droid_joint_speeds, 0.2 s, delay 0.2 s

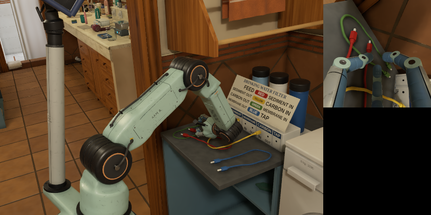R joints 6 45 95 -88 -67 91, 572 162 786, 32 88 -35, 88 -13 47, 20, tips 0 -17 147, 17 10 146, -15 9 146. Torso joints 137. Base. Camera -432 -716 1487, 60 69 -41, 73 -68 -7

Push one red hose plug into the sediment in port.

[-0.15, 0.14, -0.64, -0.97, -0.24, 0.38, 0.86, 0.000, 0.000, 0.000, 0.000, 0.000, 0.000, 0.000, 0.000, 0.000, 0.000, 0.000, 0.000, 0.00]
